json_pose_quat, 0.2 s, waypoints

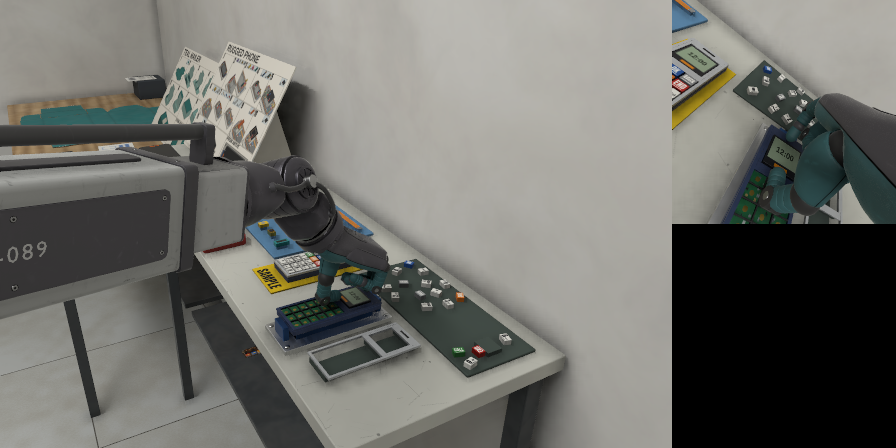R 676 96 32, 2 4 -100, 95 -30 0, 15, tips 17 22 105, 18 72 105, 7 32 71, -7 29 66, -17 31 58. Base. Camera 176 -379 479, 63 64 -43, 72 -70 1
{"arm": {"position": [0.676, 0.096, 0.032], "rotation": [0.011, -0.805, -0.592, -0.019], "gripper": 0.015, "thumb": [0.017, 0.022, 0.105], "index": [0.018, 0.072, 0.105], "middle": [0.007, 0.032, 0.071], "ring": [-0.007, 0.029, 0.066], "little": [-0.017, 0.031, 0.058]}, "base": [0.000, 0.000, 0.000]}

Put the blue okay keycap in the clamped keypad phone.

{"arm": {"gripper": 0.018, "thumb": [0.017, 0.021, 0.105], "index": [0.018, 0.074, 0.105], "middle": [0.007, 0.034, 0.080], "ring": [-0.008, 0.031, 0.074], "little": [-0.018, 0.032, 0.066]}}
